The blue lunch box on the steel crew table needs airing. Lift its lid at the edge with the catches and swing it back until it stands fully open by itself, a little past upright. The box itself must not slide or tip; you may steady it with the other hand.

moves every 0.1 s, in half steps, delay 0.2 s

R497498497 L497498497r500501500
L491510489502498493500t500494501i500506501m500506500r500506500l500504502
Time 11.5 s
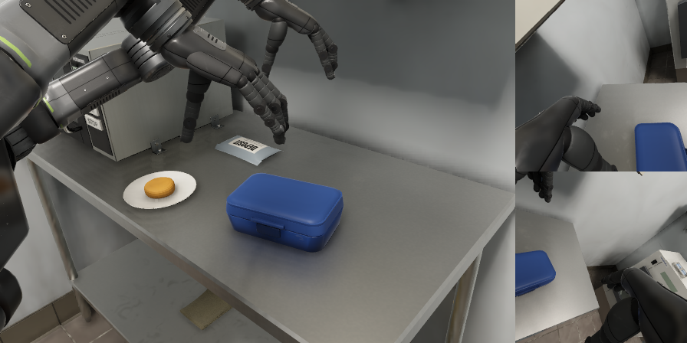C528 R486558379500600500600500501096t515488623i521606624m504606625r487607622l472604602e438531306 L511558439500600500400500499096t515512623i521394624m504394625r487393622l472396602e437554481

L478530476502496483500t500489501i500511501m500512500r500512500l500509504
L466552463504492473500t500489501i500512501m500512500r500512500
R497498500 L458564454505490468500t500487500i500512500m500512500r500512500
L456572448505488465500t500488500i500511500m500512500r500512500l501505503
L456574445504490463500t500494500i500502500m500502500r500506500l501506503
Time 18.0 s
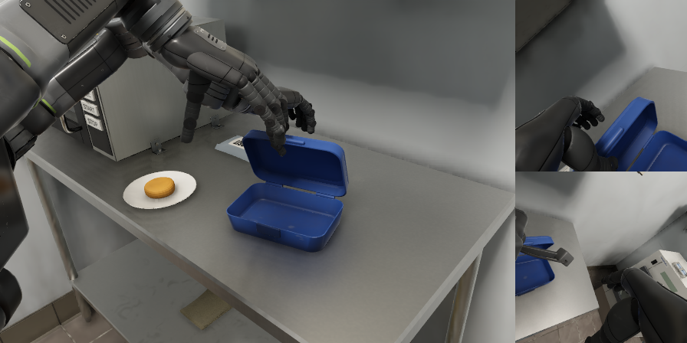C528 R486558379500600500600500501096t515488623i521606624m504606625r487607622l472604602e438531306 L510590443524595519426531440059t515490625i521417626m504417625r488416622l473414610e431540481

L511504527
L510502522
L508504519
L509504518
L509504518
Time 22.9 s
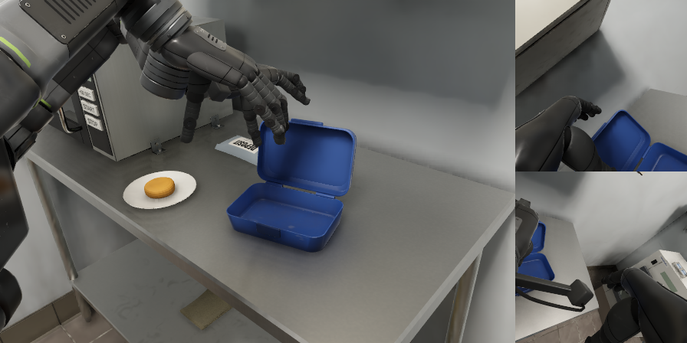C528 R486558379500600500600500501096t515488623i521606624m504606625r487607622l472604602e438531306 L503575430540588524425547454096t515512623i521397625m504394626r487393622l472396602e428531476

done
